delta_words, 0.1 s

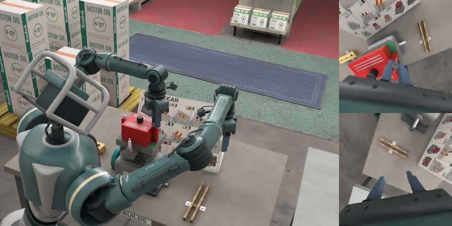R 229 863 1160, 0 100 0, -29 0 96, 60. L -12 859 1270, 1 100 0, 49 0 -87, 17. Base. Camera 1165, 3 54 84, 100 -5 0

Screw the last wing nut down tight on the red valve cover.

R right 0 L left 1 down 1 near 1 tipaway 1 cw 29 close 17 B500500500
